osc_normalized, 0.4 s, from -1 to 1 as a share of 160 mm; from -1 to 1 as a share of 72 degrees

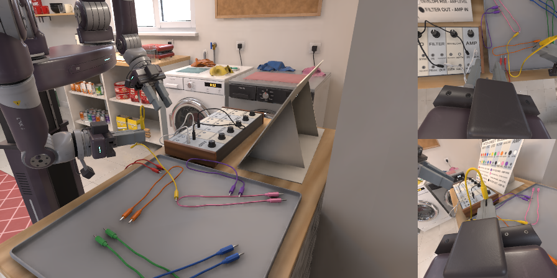R 367 -222 1006, 75 65 -10, 65 -76 -1, 2. L 378 -55 1038, 54 -36 -76, -56 -83 -1, 30. Base. Camera 655 -825 1286, -16 89 -42, 99 16 -3

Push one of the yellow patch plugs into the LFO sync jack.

[0.001, 0.003, 0.000, 0.000, 0.000, 0.000, 1.00, -0.101, -0.662, 0.208, 0.000, 0.004, -0.157, 0.37, 0.000, 0.000, 0.000]
